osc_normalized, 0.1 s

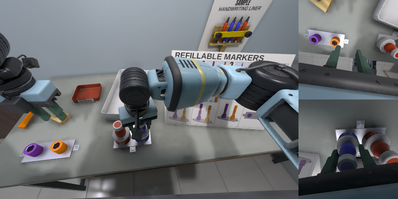R 412 25 856, 0 -1 -100, -26 96 -1, 51. L 408 283 954, 0 0 -100, 0 -100 0, 39. Base. Camera 213 -2 1242, 66 -2 -75, -3 -100 0

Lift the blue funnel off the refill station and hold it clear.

[-0.002, 0.000, 0.003, -0.003, -0.003, -0.318, 0.08, 0.000, 0.000, 0.000, 0.000, 0.000, 0.000, 0.30, 0.000, 0.000, 0.000]
